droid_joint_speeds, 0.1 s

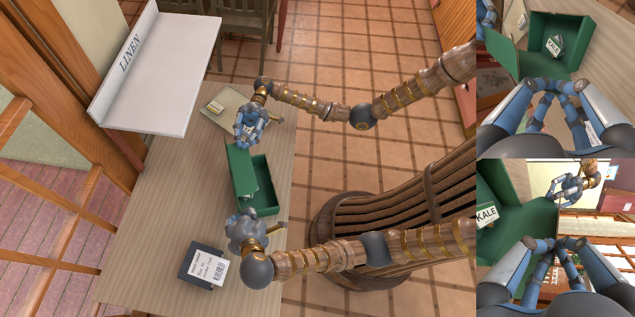R joints 3 23 8 80 82 -92 -35, 750 -62 248, 18 98 -8, 69 -7 72, 3, tips 0 -12 178, 11 1 178, 0 11 178, -11 -2 178. L joints -1 24 18 98 38 -114 -10, 719 199 200, 21 -62 -75, -94 9 -34, 1, tips 0 10 178, 12 2 177, 0 -10 178, -13 -1 178. Torso joints 499. Base. Camera 673 439 1079, 9 -47 -88, -99 -13 -3

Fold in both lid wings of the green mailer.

[-0.03, -0.04, 0.05, -0.21, 0.24, 0.06, -0.91, 1.00, 0.000, 0.000, 0.000, 0.000, 0.000, 0.000, 0.000, 0.000, 0.000, 0.000, 0.000, 0.000, -0.01, 0.00, 0.02, 0.00, 0.00, 0.01, 0.08, 1.00, 0.000, 0.000, 0.000, 0.000, 0.000, 0.000, 0.000, 0.000, 0.000, 0.000, 0.000, 0.000, 0.000, 0.000, 0.000, 0.00]
